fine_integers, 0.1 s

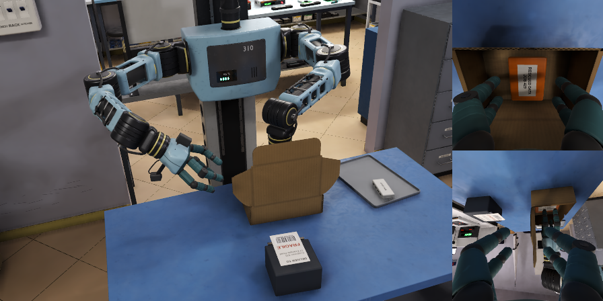R 601 -189 909, 14 78 -61, -98 18 0, 53, tips 19 -35 131, 19 35 131, -19 35 131, -19 -35 131. L 547 -2 794, 0 0 -100, 5 100 0, 85, tips 19 51 131, 19 -50 131, -19 -50 131, -19 50 131. Base. Camera 1437 -310 1461, -85 16 -50, 22 97 -7
60099,-18881,90891,-14960,17986,7353,5287,1858,-3455,13071,1857,3452,13106,-1857,3453,13105,-1857,-3452,13106,54727,-217,79355,741,31377,5,8478,1857,5062,13100,1857,-5035,13142,-1857,-5030,13150,-1857,5006,13135,0,0,0

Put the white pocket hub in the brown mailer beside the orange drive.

60091,-18909,90895,-14965,17996,7337,5338,1858,-3477,13073,1857,3490,13108,-1857,3491,13108,-1857,-3489,13108,54711,3519,83661,877,31393,25,8529,1857,5085,13097,1857,-5075,13137,-1857,-5070,13144,-1857,5000,13134,-3,-4,0
